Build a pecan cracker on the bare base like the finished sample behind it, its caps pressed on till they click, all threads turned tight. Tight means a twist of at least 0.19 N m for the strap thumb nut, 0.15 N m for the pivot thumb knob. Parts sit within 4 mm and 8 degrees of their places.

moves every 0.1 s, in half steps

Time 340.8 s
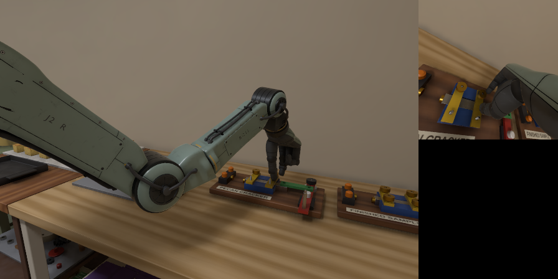C515 R556577435500600500568500574016t519532649i520581650m508553589r487549580e472552363

R513500539
R472498553
R443498537t501500500
R449500505
R485500464t504504499
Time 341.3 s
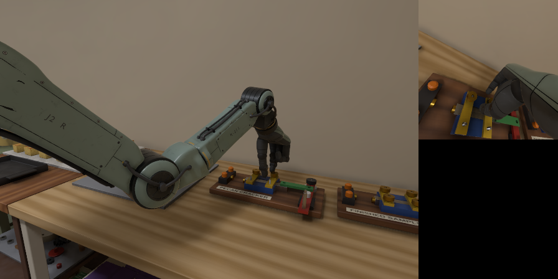C515 R548577442500600500567500574017t519531649i520580650m508553589r487549580e470552366

R525500447t501501500
R557500463
R552502494
R513500539
R476500549
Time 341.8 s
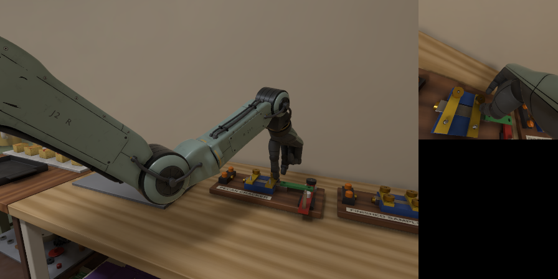C515 R556577439500600500568501574018t517529649i520581650m508553589r487549580e474549365

R456498527
R456498509t505505499
R479498502t504505499
R494502500t501501500
hold
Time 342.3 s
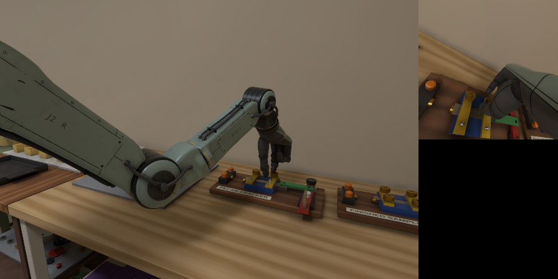C515 R549577441500600500568500574015t520532649i520580650m508553589r487549580e470552366

Rt499500500
R501498487t499500500
R500498465
R517500458
R547502470
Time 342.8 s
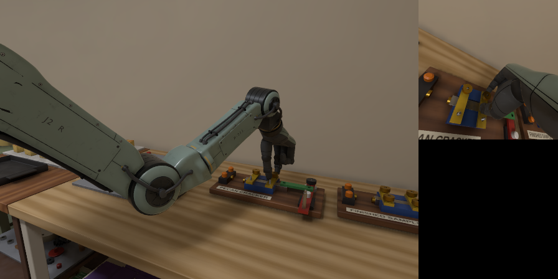C515 R552577436500600500567500574018t520532649i520585651m508553589r487549580e470554363

R549502497i500494499
R516500539
R475498553
R442498539
R445500506t507505500
